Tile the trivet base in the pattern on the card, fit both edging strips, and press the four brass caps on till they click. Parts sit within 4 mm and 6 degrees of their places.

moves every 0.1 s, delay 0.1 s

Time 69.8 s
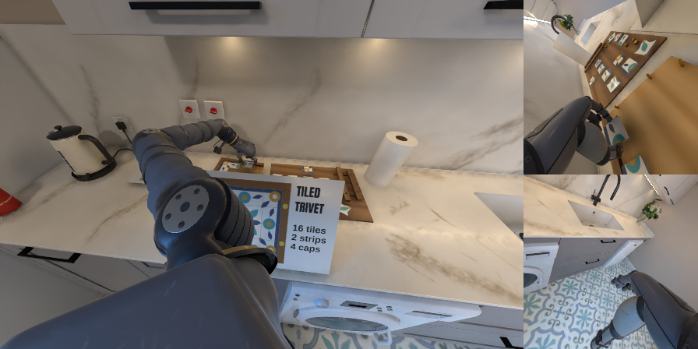C543 R633580173500600500591500542096t515488623i521606624m504606625r487607622l472604602e573589123 L483636420504598521402500519027t515482624i515425625m507455563r490457556l478458551e430565349 E566543

hold
L499506499
L498513499
L498514500
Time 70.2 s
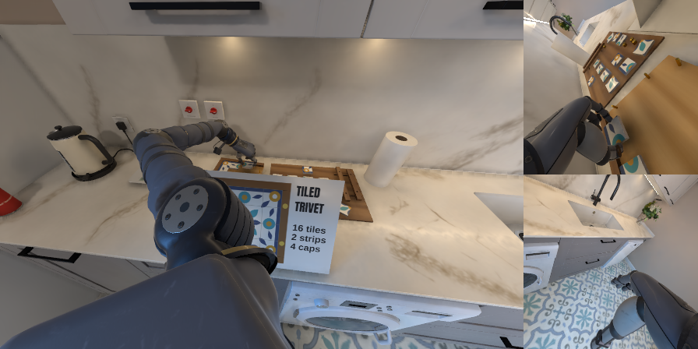C543 R633580174500600500591500542096t515488623i521606624m504606625r487607622l472604602e573589123 L483638420504598520402500519027t515482624i515425625m507455563r490457556l478458551e430565350 E566543

L499511501
L501506502
L501502503
hold
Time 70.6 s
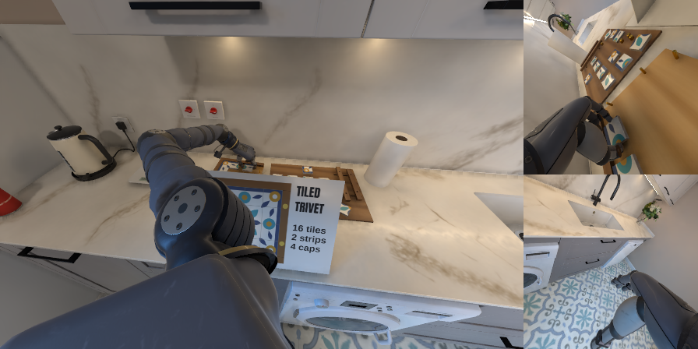C543 R633580173500600500591500542096t515488623i521606624m504606625r487607622l472604602e573589123 L483642421504598520402500519027t515482624i515425625m507455563r490457556l478458551e432566351 E566543

hold
hold
L500500500500500501500t501492499i501507499
L501499500500500503500t500499500i500501500
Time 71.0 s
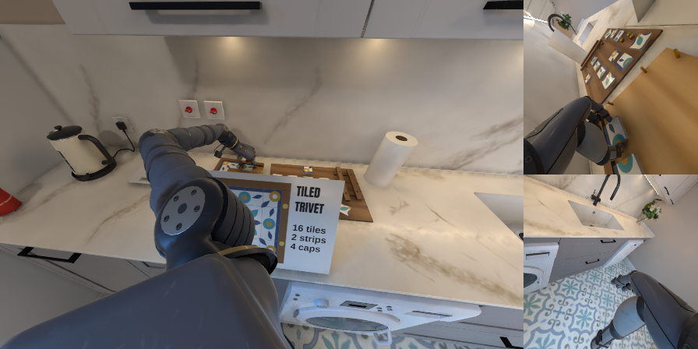C543 R633580173500600500591500542096t515488623i521606624m504606625r487607622l472604602e573589123 L483642421504598520402500519027t515482624i515425625m507455563r490457556l478458551e432566351 E566543

L503497500501500507500t500501500i500498500
L503496500502500509500t500503500i500498500
L503496499503500511500t500504500i500497500
L501496499502500511500i500496500m500501502r500501502l500501501
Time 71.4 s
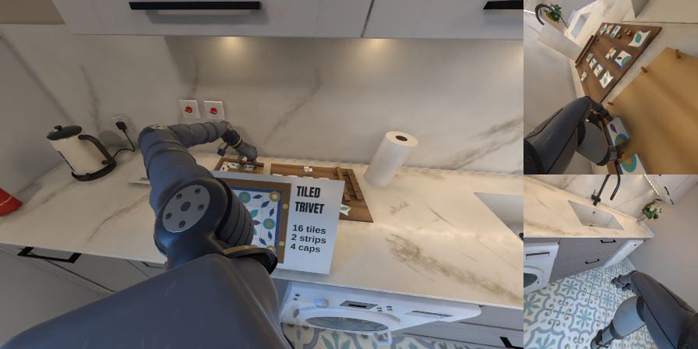C543 R633580173500600500591500542096t515488623i521606624m504606625r487607622l472604602e573589123 L483641421494597522402489519030t515485624i515422625m507455563r490457556l478458551e433564352 E566543

L494497501501500507500i500497500m500501506
L485499504r500502506l501502505
L483500504m500500506r500501504l501501504
L487500503m500500505
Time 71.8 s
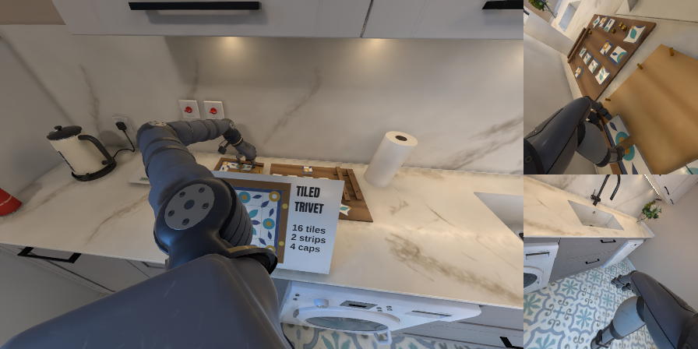C543 R633580173500600500591500542096t515488623i521606624m504606625r487607622l472604602e572589123 L479640422485596523404481519035t515487624i515419625m507457568r490459560l478460554e433561352 E566543

L493500501r500500502l500500502
L498500500
Lr500500502l500500502
Lr500500502
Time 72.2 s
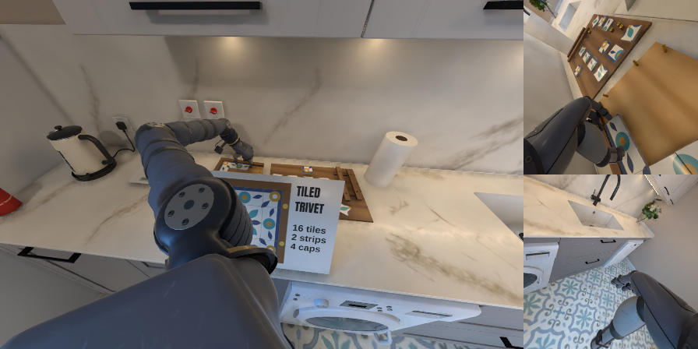C543 R633580173500600500591500542096t515488623i521606624m504606625r487607622l472604602e573589123 L477640422485596523404481519035t515488624i515419625m507457573r490459563l478460556e432562352 E566543

Ll500500502
L500498500m500500501r500500502
L502494500
L508487497500500499500r500501501l501501501
L515483493500500498500r500501501
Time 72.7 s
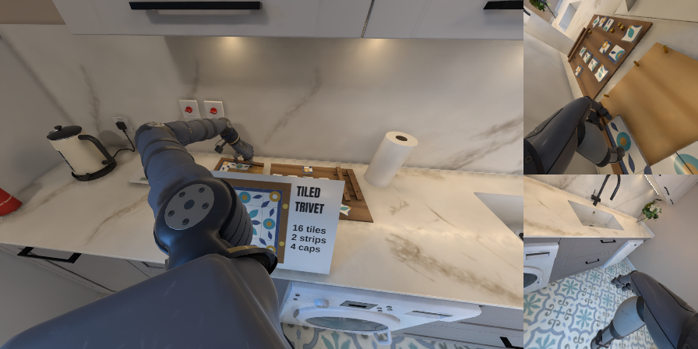C543 R633580173500600500591500542096t515488623i521606624m504606625r487607622l472604602e573589123 L478639422485596523404481519035t515488624i515419625m507457573r490459565l478460559e432562351 E566543

L529488487499499496500m500500501
L542496481499498494500
L550499479499498493500
L550501478499498493500
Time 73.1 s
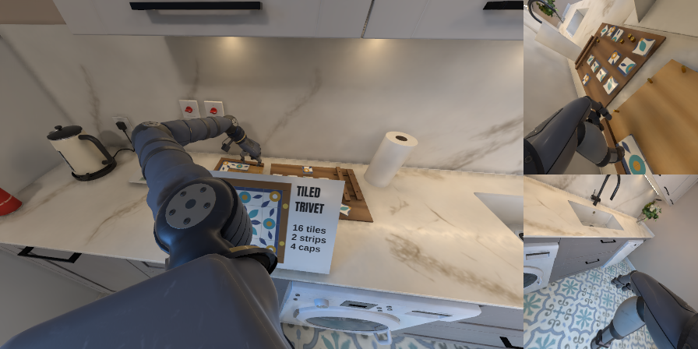C543 R633580174500600500591500542096t515488623i521606624m504606625r487607622l472604602e573589123 L490634418491597523402486518035t515488624i515419625m507457574r490460566l479461559e431561351 E566543

L549504478499498493500
L546508479498499494500
L540511482499499495500
L531512487500499496500
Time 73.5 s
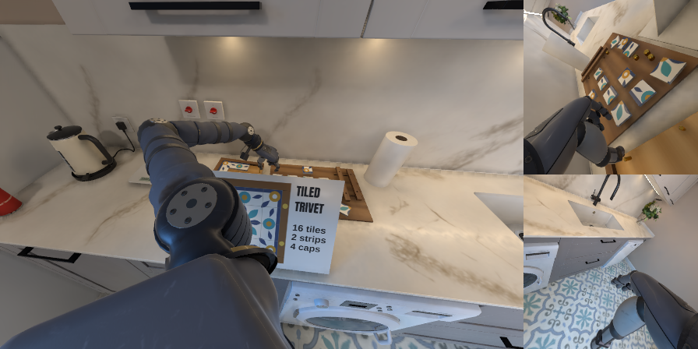C543 R633580174500600500591500542096t515488623i521606624m504606625r487607622l472604602e573589123 L511636408499598521401496515035t515488624i515419625m507457574r490460566l479461559e435560354 E566543

L517508492500499497500
hold
hold
hold
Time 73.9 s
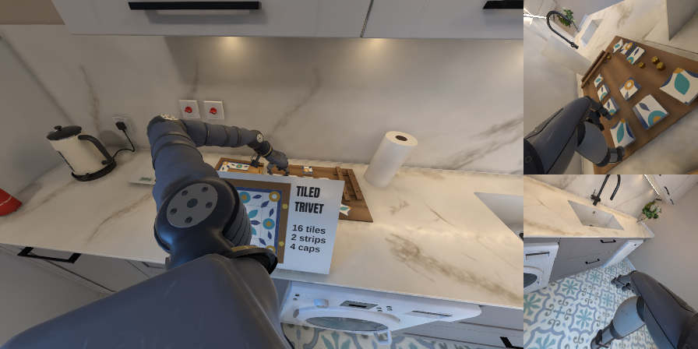C543 R633580173500600500591500542096t515488623i521606624m504606625r487607622l472604602e572589123 L519640405502598520401500514035t515488624i515419625m507457574r490460566l479461559e438559356 E566543

hold
hold
L500505500
L500511500
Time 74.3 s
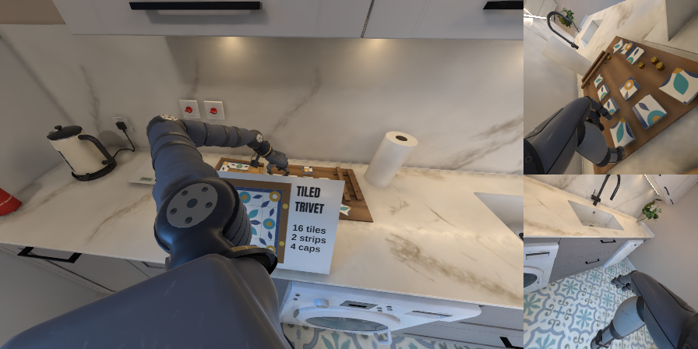C543 R633580173500600500591500542096t515488623i521606624m504606625r487607622l472604602e573589123 L519639405503598521401500514035t515488624i515419625m507457574r490460566l479461559e438559356 E566543

L499512500
L499510501
L500506501
hold
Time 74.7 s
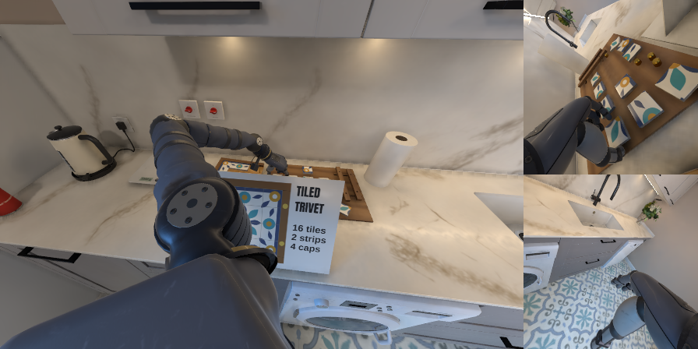C543 R633580173500600500591500542096t515488623i521606624m504606625r487607622l472604602e573589123 L519644405503598520401500514035t515488624i515419625m507457574r490460566l479461559e440559357 E566543

hold
hold
Lt500496500i500504500
Lt500495500i500505500
hold
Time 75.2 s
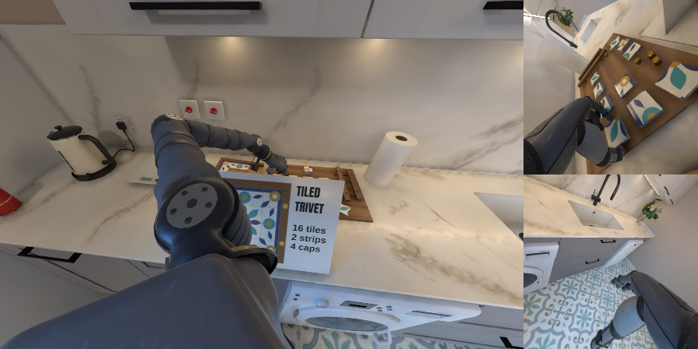C543 R633580174500600500591500542096t515488623i521606624m504606625r487607622l472604602e573589123 L519644405503598521401500514033t515486624i515420625m507457574r490460566l479461559e441559358 E566543

Lt500496500i500505500
Lt500496500i500505500
Lt501500500i500501500
Lt501495499i501506499m500500499r500500499
Lt501489498i502511498m500500497r500500497l500500498
L500499500t501485498i502514498e501497501
L500488500m500500497r500500497l501500497e497496499
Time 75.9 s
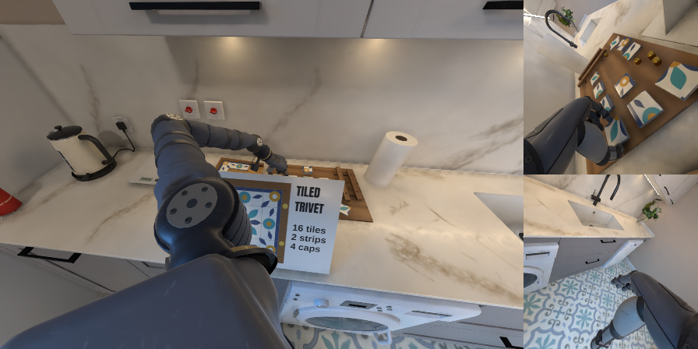C543 R633580173500600500591500542096t515488623i521606624m504606625r487607622l472604602e573589123 L519644405503598521401500514027t515483624i515424625m507457573r490460564l479461558e441559358 E566543

L497476500t500485498i501515498m500500497r500500497e489496494
L482475502500501500500m500500497l501499497
L465481504m500500497r500500497
L453489507500501500500
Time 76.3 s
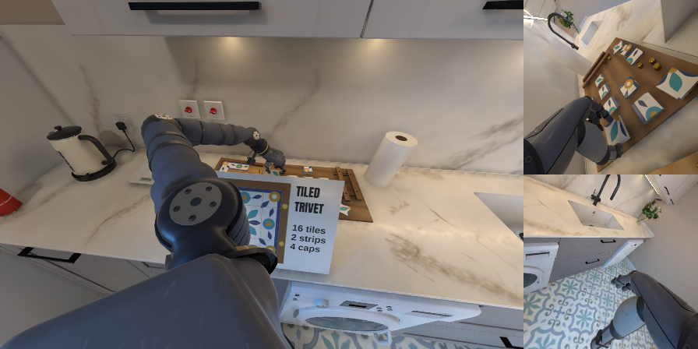C543 R633581173500600500591500542096t515488623i521606624m504606625r487607622l472604602e572589123 L514636405503598521401499515027t515482624i515425626m507456569r491460561l479460555e436558355 E566543

L448496508500502500500t502486497m500500497r500500497l500500498
L447500508
L448501508499501500500m500500497r499499498l500500498
L448501508499502500500
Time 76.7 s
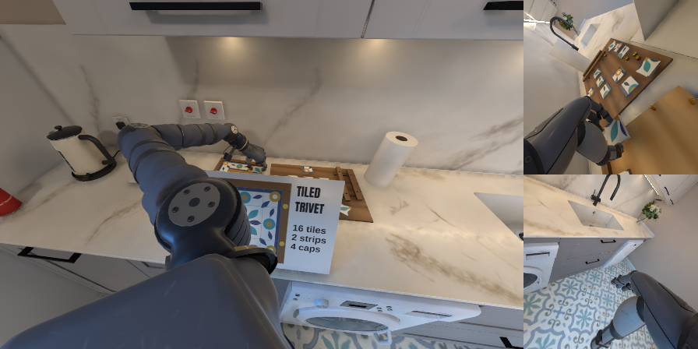C543 R633580173500600500591500542096t515488623i521606624m504606625r487607622l472604602e573589123 L495634408503598521401500517027t515483624i515425626m507456566r491460558l479460553e426560346 E566543

L449502507e488510486
L456504506500501500500t500485498m500499498r500499499l500499499e491513488
L465506504e494510491
L481504503
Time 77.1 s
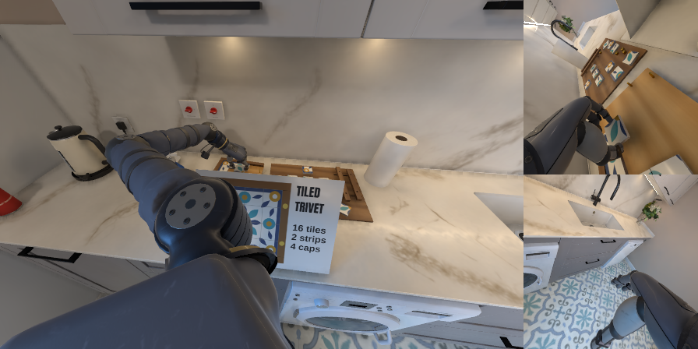C543 R633580173500600500591500542096t515488623i521606624m504606625r487607622l472604602e573589123 L472636411504598520402501519027t515483624i515425626m507456563r490459557l479459552e421564340 E566543

L494501501m500499500r500498499l500499499
hold
hold
L500500500
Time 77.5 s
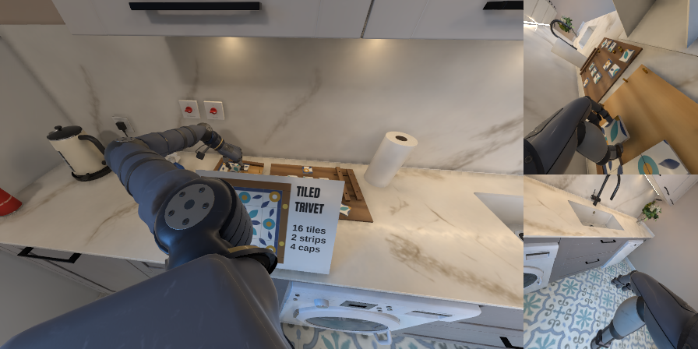C543 R633581173500600500591500542096t515488623i521606624m504606625r487607622l472604602e572589123 L469636411504598520402500519027t515483624i515425626m507455563r490457556l478458551e420565339 E566543

hold
L500504500500501500500
L500510501
L500513501
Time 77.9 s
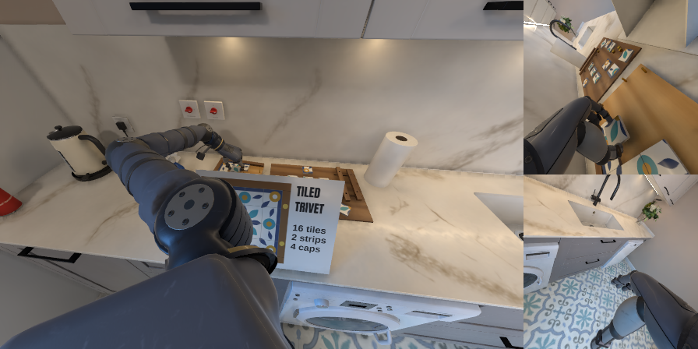C543 R633581173500600500591500542096t515488623i521606624m504606625r487607622l472604602e573589123 L469638411504598520402500520027t515483624i515425626m507455563r490457556l478458550e420565339 E566543

L500512500
L500509501
L500504503
hold
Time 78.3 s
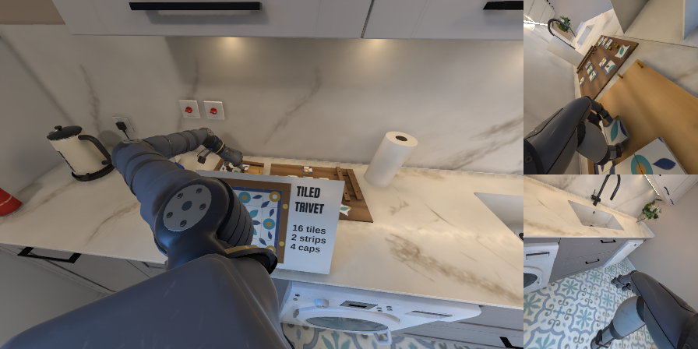C543 R633581173500600500591500542096t515488623i521606624m504606625r487607622l472604602e573589123 L469642412504598520402500520027t515483624i515425626m507455563r490457556l478458550e422567341 E566543

L500500501
hold
hold
L501500500501500502500t500493499i501507499
L501499500501500504500t500501500i500501500
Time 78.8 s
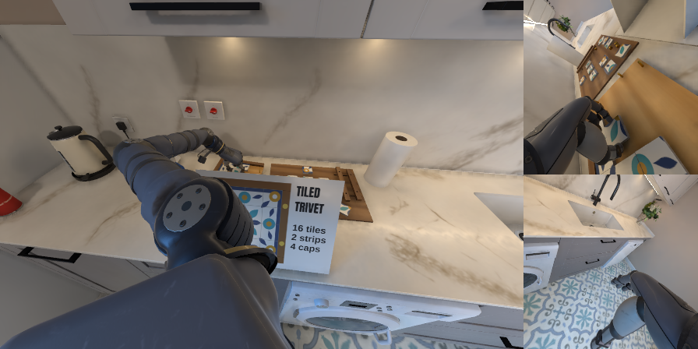C543 R633581173500600500591500542096t515488623i521606624m504606625r487607622l472604602e573589123 L469642412504598520402500520028t515483624i515425626m507455563r490457556l478458550e422567341 E566543

L501497499501500506500t500501500i500498500
L502497499502501509500t500502500i500497500
L503496498502501511500t500503500i500496500
L501496499502500510500t500504500i500495500m500501503r500501502l500501501
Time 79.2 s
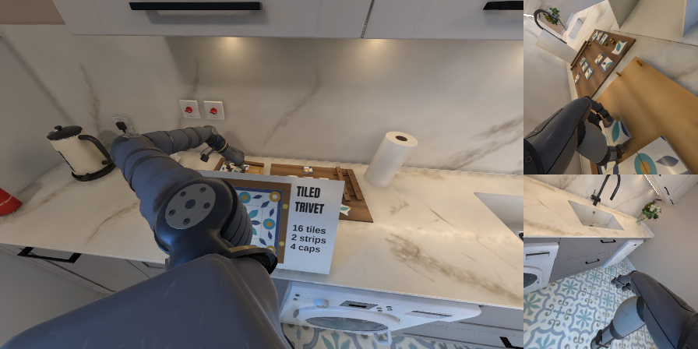C543 R633581173500600500591500542096t515488623i521606624m504606625r487607622l472604602e573589123 L469641412493597522403489520031t515485624i515422626m507455563r490457556l478458550e422564342 E566543

L493497501502500506500m500501506r500503503l501502505
L485499503t500501500r500502506l500501504
L483500503500500501500m500500506r500501504l501502504
L487501503i500501500m500500505l500501504
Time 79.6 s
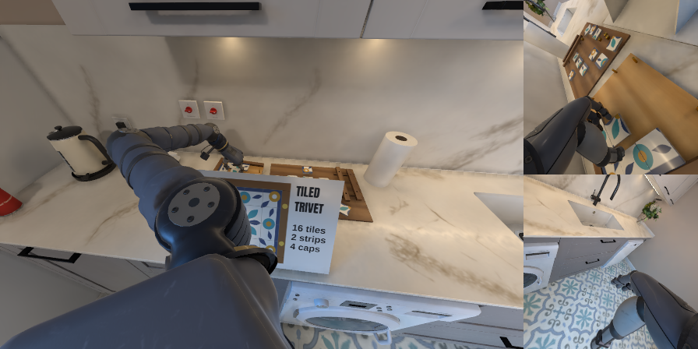C543 R633581174500600500591500542096t515488623i521606624m504606625r487607622l472604602e572589123 L465640413486596524404481520036t515488624i515418626m507456568r490460560l478460555e422561342 E566543

L493501502m500501505r500500502l501501504
hold
Lr500500502
Lr500500502l500500501
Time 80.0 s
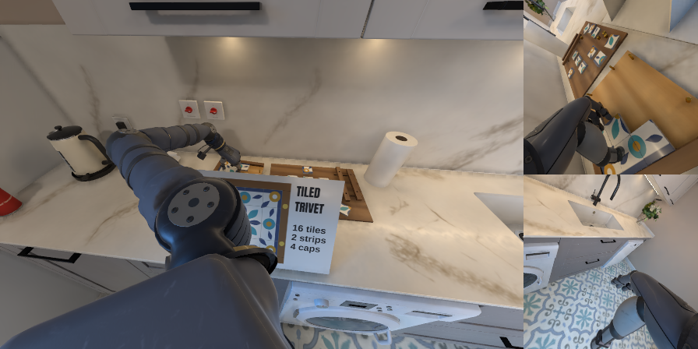C543 R633581173500600500591500542096t515488623i521606624m504606625r487607622l472604602e572589123 L463640413486596524404481520035t515488624i515418626m507457574r490460563l479461559e421561342 E566543

L500499500r500500502
L501497500r500500502
L502494499
L508488496
L517483493499501499500
